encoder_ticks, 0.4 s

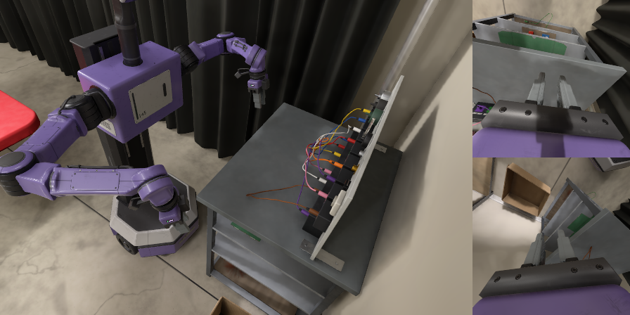R joints 106 67 82 101 -51 -94 16, 542 -296 932, 20 21 -96, -72 70 0, 27. L joints 146 96 50 132 -54 -115 78, 403 360 935, 25 1 -97, -5 100 0, 26. Torso joints 649. Base. Camera 867 -604 1674, -35 60 -72, 82 57 8
3251,2807,2978,3193,1467,983,2228,27,3706,3137,2617,3545,1432,739,2934,26,649,0,0,2048

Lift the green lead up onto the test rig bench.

3248,2801,2977,3184,1467,985,2224,27,3705,3129,2613,3539,1428,748,2929,26,649,-58,0,2048
